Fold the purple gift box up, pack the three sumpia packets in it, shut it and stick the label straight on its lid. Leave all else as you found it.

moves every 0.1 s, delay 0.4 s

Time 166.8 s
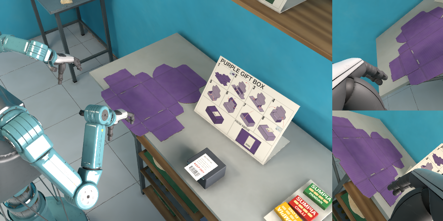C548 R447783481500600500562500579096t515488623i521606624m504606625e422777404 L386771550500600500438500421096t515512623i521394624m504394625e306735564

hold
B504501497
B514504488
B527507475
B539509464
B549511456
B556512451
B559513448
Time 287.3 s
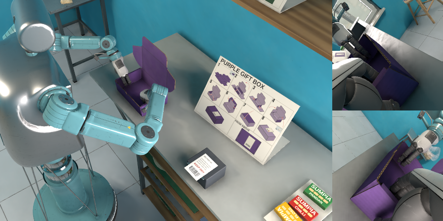C548 R474815542513598512442498582036t515527624i521579625m504578625e474758449 L441817587515598509447501585003t515463624i521445625m504446624e353769609

R501502500499499500500t499502500
R501502500499499500500t499502500
R502502500
R502502499500499499500t500502500
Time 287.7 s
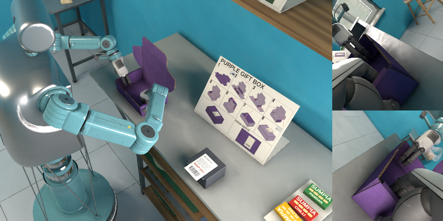C548 R474816542513598511441499581034t516530624i521579625m504578626e474758450 L441817587515598509447501585003t515463624i521445625m504446624e353769609

R501502500
R501503500499499500500t500502500
R501503500499499500500t500502500
R501502500499499499500
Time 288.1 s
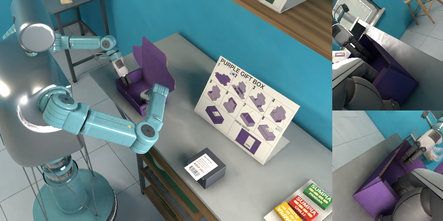C548 R475816542514598511440500580032t515532624i522580625m504578626e474758450 L441817587515598509447501585003t515463624i521445625m504446624e353769609

Rt500502500
Rt501506498i499494500m500496499
Rt502521491i499484497m500490497
Rt504533483i499475494m500486496
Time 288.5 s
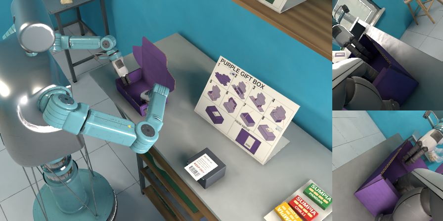C548 R475817542514599510439500579030t515534624i522580625m504578626e474758451 L441817587515598509447501585003t515463624i521445625m504446624e353769609

Rt505533482i499478494m500488497
Rt505532482i499479494m500490497
Rt504530484m501492498
Rt504526486i500486496m501495499
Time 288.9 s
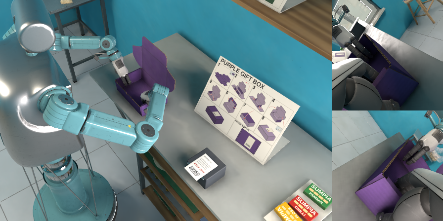C548 R475817542515598509439501579019t515539623i521573624m504573624e474758451 L441817587515598509447501585003t515463624i521445625m504446624e353769609

Rt504527486m500494499
Rt504527484i500485495
Rm500494498
hold
hold
